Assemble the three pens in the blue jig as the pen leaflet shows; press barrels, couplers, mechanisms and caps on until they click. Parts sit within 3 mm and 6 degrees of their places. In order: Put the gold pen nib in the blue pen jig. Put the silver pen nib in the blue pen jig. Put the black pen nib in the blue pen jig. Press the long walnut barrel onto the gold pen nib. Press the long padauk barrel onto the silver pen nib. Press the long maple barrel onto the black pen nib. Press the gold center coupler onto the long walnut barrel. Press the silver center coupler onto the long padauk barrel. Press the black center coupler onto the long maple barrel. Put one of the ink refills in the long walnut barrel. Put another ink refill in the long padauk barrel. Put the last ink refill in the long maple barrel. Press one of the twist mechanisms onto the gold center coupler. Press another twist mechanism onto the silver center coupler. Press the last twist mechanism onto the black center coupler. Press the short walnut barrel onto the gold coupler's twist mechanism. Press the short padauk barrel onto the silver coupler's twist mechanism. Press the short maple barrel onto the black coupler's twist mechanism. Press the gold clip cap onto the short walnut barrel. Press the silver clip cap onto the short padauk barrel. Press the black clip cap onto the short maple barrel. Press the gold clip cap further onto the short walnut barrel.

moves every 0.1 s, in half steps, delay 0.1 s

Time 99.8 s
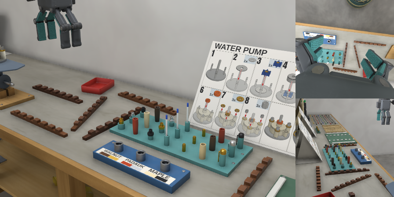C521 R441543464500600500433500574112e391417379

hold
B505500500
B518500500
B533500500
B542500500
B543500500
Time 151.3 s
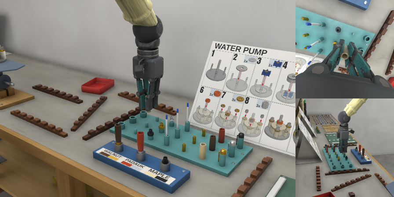C521 R498597494501600501421500562013e448457419

R518488401
R518494399
R516492399
R516492399
R516494403
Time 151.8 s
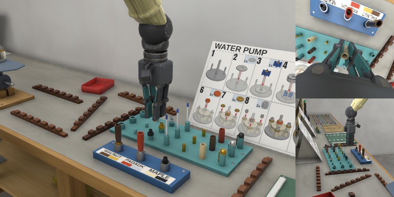C521 R503592468501600501421500561013e452446401

R518498403
R517506411e518488439
R511514425
R509524445
R506530468
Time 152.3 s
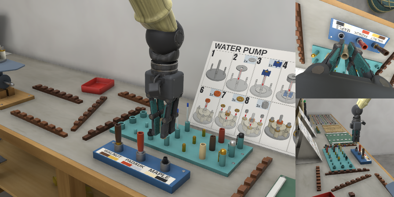C521 R508593440500600501421500561013e456442385

R501530486
R500526494500500500500
R500518498
R500510500
R498504502
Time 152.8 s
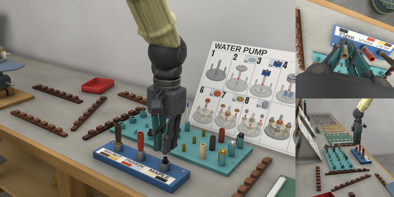C521 R509600436500600500421500562013e460445384

R498502502
hold
hold
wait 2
R500502500
R500508500
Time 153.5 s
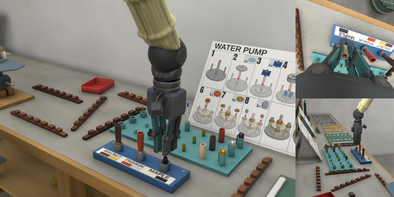C521 R509601436500600500421500562013e460446385

R500512500
R498512500
R498512500
R498514498
R500518498
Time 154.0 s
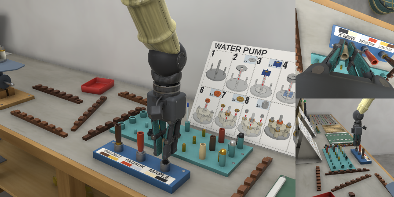C521 R509603436500600501421500562013e461447386

R502520498
R500520498
R500516498
hold
hold
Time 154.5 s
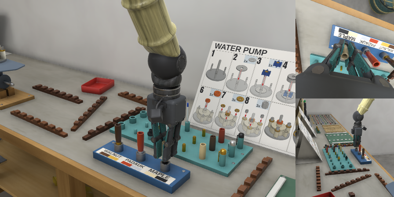C521 R509605436501600501421500562013e462449386

R500510500
R500506500
R498502500
R498500500500500500510
R498500500500500500506
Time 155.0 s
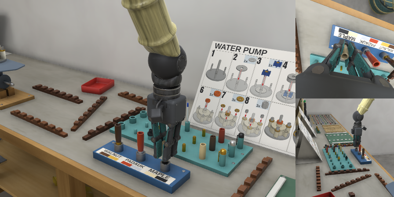C521 R509605436500600501421500562013e461448386

hold
R500500500
hold
R500494500
R500488500
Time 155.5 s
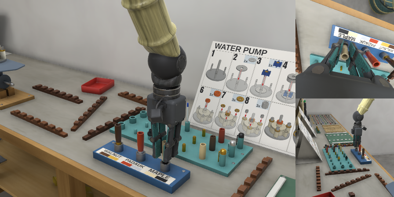C521 R509605436500600501421500562019e461448386

R498478500
R498468500
R500456502
R500450504500500500515
R499454512
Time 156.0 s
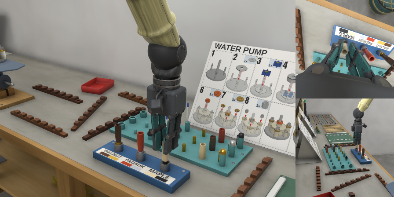C521 R509598436500600501421500562019e459444384

R500466526
R501476550
R500484572
R499492588
R500496596
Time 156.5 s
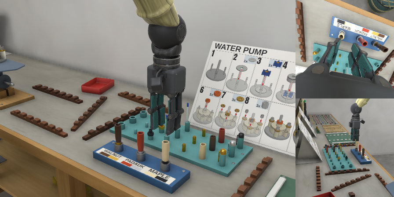C521 R509589446500600501421500561034e455442387

R498500600500500500500
R500502600
R500506600
R500510598
R500522592
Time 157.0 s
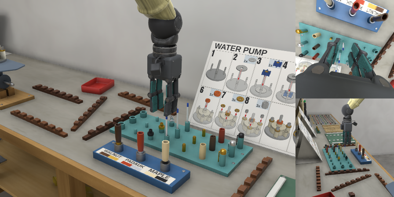C521 R509589472500600500421500562034e453450404

R499534582
R500548560
R500554538
R499552518
R498542508
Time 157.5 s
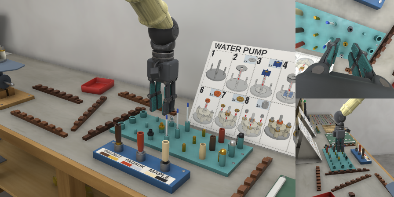C521 R509599492500600500421500562034e454463419

R500530502
R500522500
R500514500
R500508498
hold
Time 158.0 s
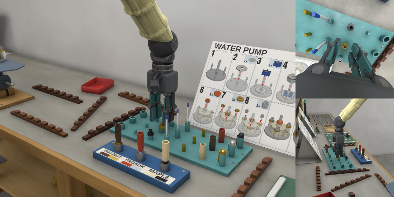C521 R509608493500600500421500562034e456469422

R498500500
hold
hold
hold
R500510500
R500520500
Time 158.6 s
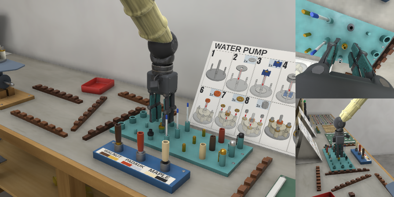C521 R509608493500600500421500562034e456469422

R500526500
R500524500
R498516500
R498508500
hold
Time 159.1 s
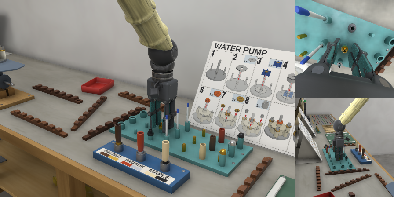C521 R509614493500600500421500562034e457472423

hold
R500500500500500500466
hold
hold
hold
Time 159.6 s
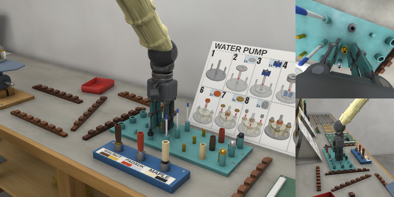C521 R509614493500600500421500562020e457473423

R500498500
R500494500
R500490500e504496494
R498486500e502492492
R498480498
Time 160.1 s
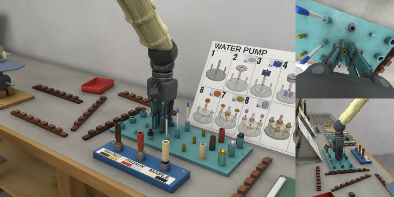C521 R509613493500600500421500562015e457472423

R494476492
R485472485
R472466474
R462462462
R451458449
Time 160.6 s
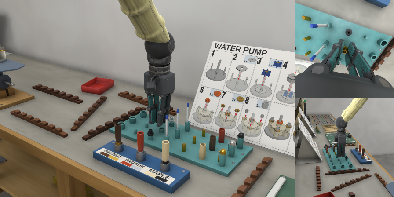C521 R505607490500600501421500562015e455465419

R442456441
R440456438
R440456438
R442460441
R445464445
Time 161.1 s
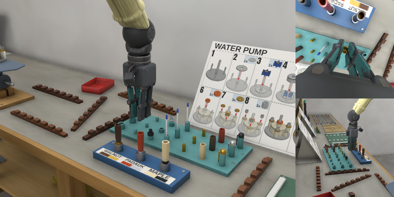C521 R491595474501600501421500561015e446446409

R453472453
R460478460
R468490470
R477500477
R487510489
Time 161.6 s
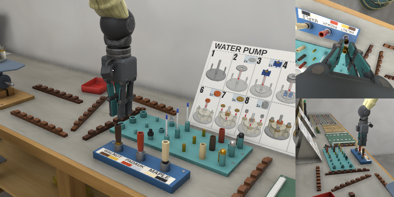C521 R478589462501600501421500562015e438435402

R496516496
R500516500
R500508500
R500502500
hold
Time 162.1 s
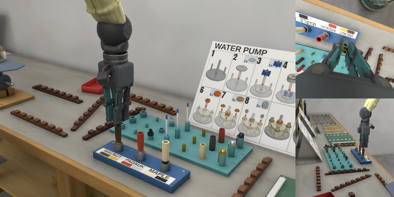C521 R477592461500600500421500562015e438436403

hold
hold
R500500500
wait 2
R498504500
R498506500
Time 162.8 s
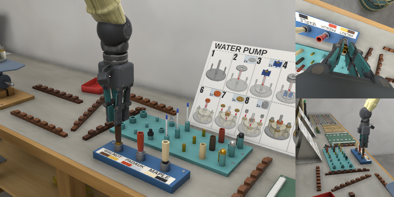C521 R477592461500600500421500562015e438436403

R500510500
R500512500
R500514500
R500514500
R500514498
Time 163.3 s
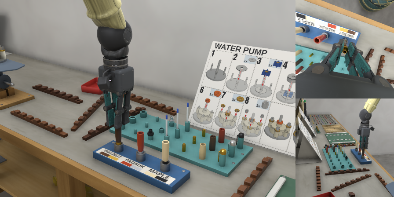C521 R477595461500600500421500562015e439438404

R500516498
R500518498
R500518500
R500518498
hold
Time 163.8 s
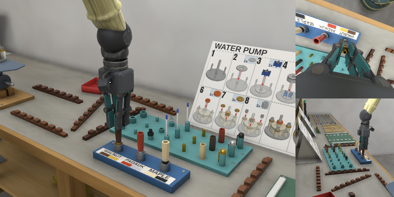C521 R477596460500600501421500562016e440438405

hold
hold
R498508500
R498504500
R498502500
R498500500500500500510
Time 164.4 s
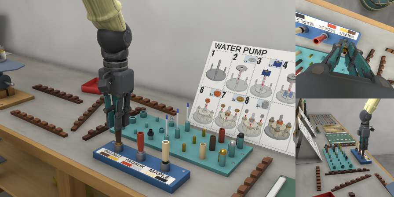C521 R477596460500600501421500562015e440439405

R498500500500500500506
hold
hold
R500498500
R500496500
R500492502
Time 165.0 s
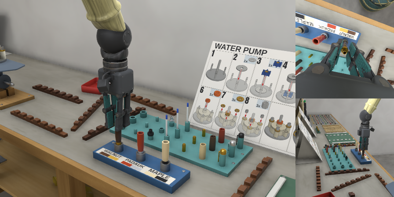C521 R477596460500600500421500562021e439438405

R500486502
R500480500
R500474500
R500470502500500500513
R511476511e501494488
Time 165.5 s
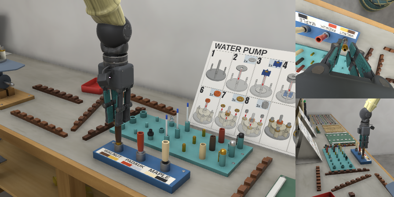C521 R477592461501600501421500562021e438436403

R524486525e512508499
R541502544e523528517
R554514561e532542530
R562522570
R571526576500500500500
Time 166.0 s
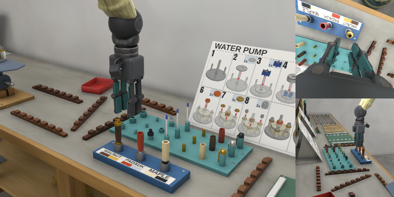C521 R485590469500600500421500561034e442440405

R573528578
R573530580
R571530578
R569530576
R560528566
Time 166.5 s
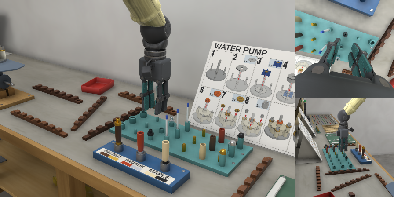C521 R503596488499600500421500562034e453460417

R550528557
R537526542
R524526529
R511524513
R504520504
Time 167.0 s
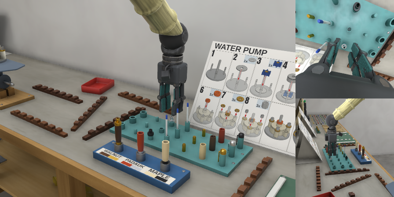C521 R517604504500600500421500562034e458477426

R500512500
R500506500500500500500
hold
R500502502
hold
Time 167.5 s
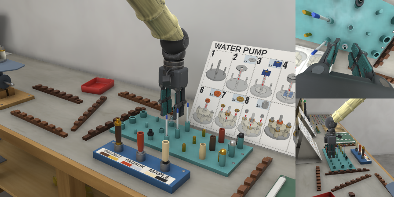C521 R518608504500600500421500561034e459480427

R498500500
hold
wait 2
R500510500
R498520500
R498526500
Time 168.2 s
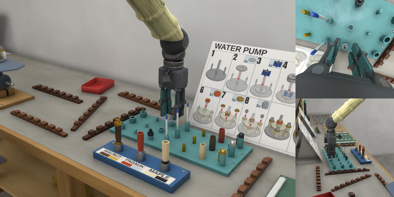C521 R518609504500600500421500561034e459480427

R500524500
R500516500
R500506500
hold
R498500498500500500465
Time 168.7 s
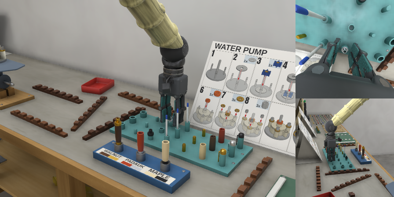C521 R518614504500600500421500561034e460483428

hold
R500500500
hold
hold
R498496500
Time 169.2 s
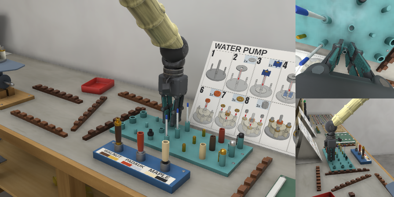C521 R518614504500600500421500561016e460483428

R498492500
R500484500
R500478500
R498468498
R496460492
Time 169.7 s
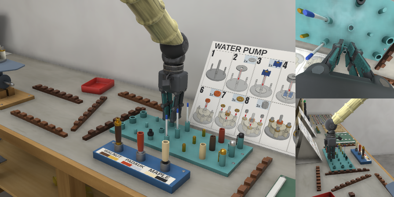C521 R517610504500600500421500561016e459481427

R488448475
R481440453
R470442432
R461452416e484418441
R458462408e484422437
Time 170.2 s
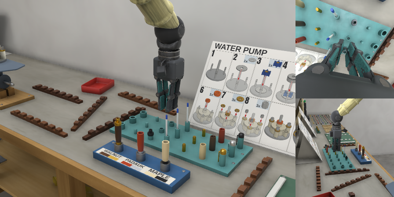C521 R512596492500600501421500561016e456466419

R458470406e482428439
R458472402498500500500e480432439
R458472404
R458474406
R460480410
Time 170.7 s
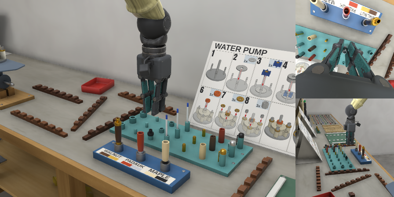C521 R502589469501600501421500562016e450446402

R465488422
R470496434
R479508453
R488518471
R495524486
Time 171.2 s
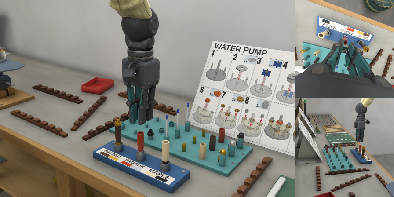C521 R493587449501600500421500561016e446436391

R498522496
R498514500
R500506500
R500502500
hold
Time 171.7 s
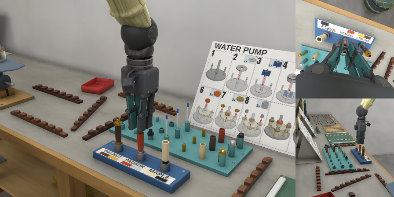C521 R493592448500600500421500562016e447438392

hold
R498500500
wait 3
R500504500
R500508500
R500510500
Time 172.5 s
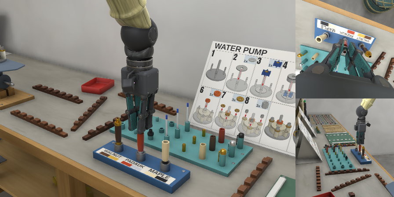C521 R493592448500600500421500562016e448438393

R498512500
R498512500
R500512500
R500512500
R500516498
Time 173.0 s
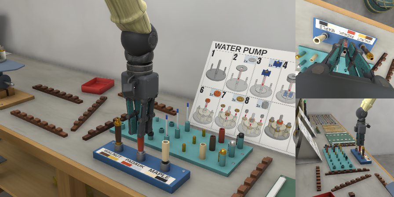C521 R493595448500600500421500562016e449440394

R500520498
R502520498
hold
R500518498
R498518498
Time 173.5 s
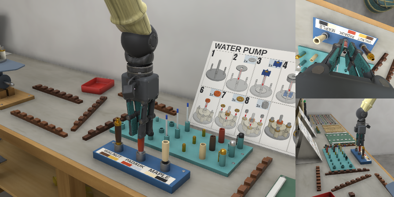C521 R493596448501600501421500561015e449440394

hold
hold
R498510498
R498504500
R498500500
R498500500500500500510
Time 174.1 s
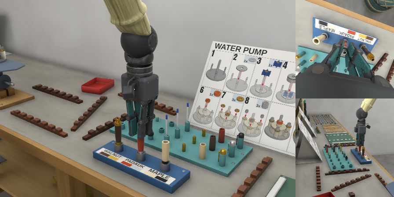C521 R493596448501600501421500562015e449440394

R498500500500500500505
hold
R500498500
hold
R500496500
